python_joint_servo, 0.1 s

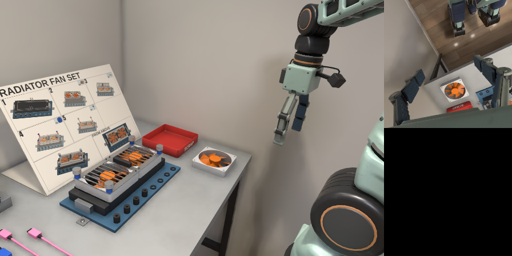R joints 1 -13 -45 121 -10 69 -40, 215 -256 210, 0 0 -100, 4 100 0, 116. Torso joints 235. Base. Camera 54 441 505, 51 -75 -42, -80 -59 9
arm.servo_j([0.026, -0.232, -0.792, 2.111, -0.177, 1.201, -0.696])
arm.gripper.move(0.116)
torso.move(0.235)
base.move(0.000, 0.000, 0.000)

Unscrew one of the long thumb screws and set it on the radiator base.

arm.servo_j([0.003, -0.222, -0.664, 2.155, -0.149, 1.167, -0.465])
arm.gripper.move(0.076)
